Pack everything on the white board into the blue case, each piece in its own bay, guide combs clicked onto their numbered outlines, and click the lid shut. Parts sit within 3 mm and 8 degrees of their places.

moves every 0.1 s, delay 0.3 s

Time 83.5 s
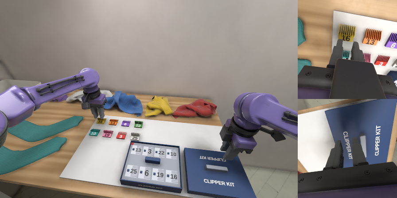C536 R571610318500600500488500401023e633569262 L437618372500600499599500487022e416551292

L500501500500501500529
L500503501
L500506502
L500510502
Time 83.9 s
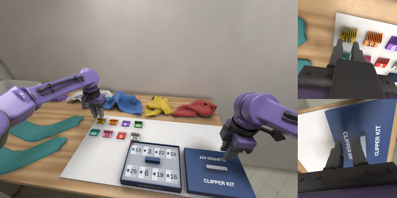C536 R571610318500600500488500401023e633569263 L437618373500600500599500489023e416552292

L500515501
L500518500
L500519499
L500517500
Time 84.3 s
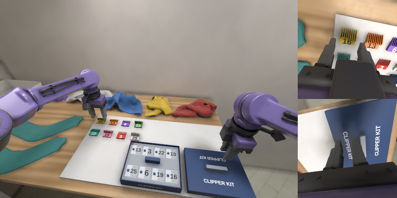C536 R571610318500600500488500401023e632569263 L437620373500600500599500488051e416553293

L500513500e497508502
L500508500
hold
hold
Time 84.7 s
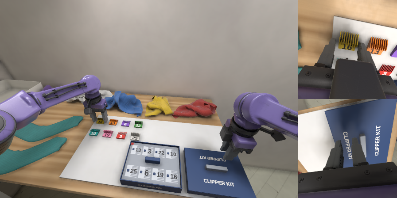C536 R571610318500600500488500401023e632569263 L437626373500600500599500488051e416555294

hold
L501500500500500500484
hold
hold
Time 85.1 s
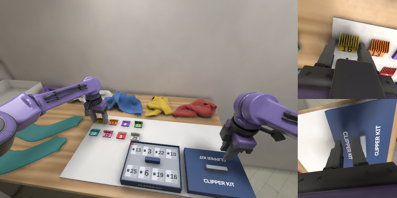C536 R571610318500600500488500401023e633569263 L437628373500600500599500488051e415556294

hold
L500499500500500500495
L500494500
L500485500
L500472500
L500462499
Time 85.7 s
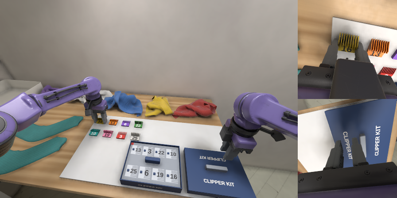C536 R571610318500600500488500401023e632569263 L437628373500600500599500488040e415556294

L504458496500502499500
L510460490500506499500
L526470477500515500500e494479487
L542481463499523500500e490479485
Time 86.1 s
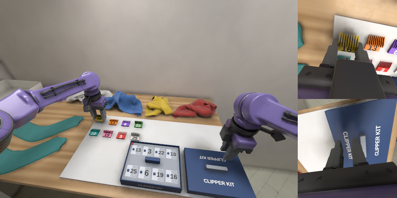C536 R571610318500600500488500401023e633569263 L437620373500600500599500488040e416553293

L556491451499531500500e490480484
L564496445499535500500e493482486
L568500441500537500500e498486490
L569501440500538500500
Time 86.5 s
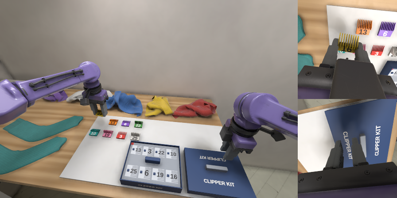C536 R571610318500600499488500401023e633569263 L444609367500600500597500475040e414546289

L569501439499538500500
L569500439499538500500e516492501
L569500439499538500500e521494505
L569501439499538499500e526496507
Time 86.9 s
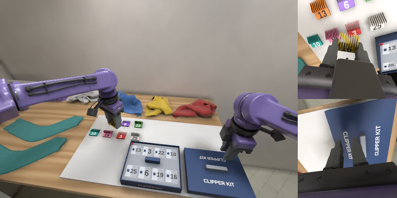C536 R571610318500600499488499401023e632569263 L467608349499600501578501438040e413540285

L569501439499538499500e532497509
L569501440499537499500e537499510
L566501443499536499500e541501509
L560502448499533499500e541503508
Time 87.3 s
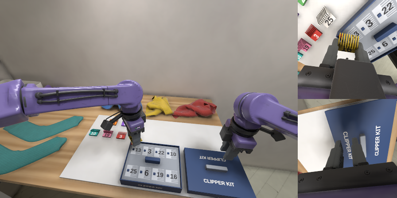C536 R571610318500600500488500401023e632569263 L490608329499600501544501410040e420537286

L545509460499525499500e533506508
L529516474500516499500e523509508
L514518487
L505514495
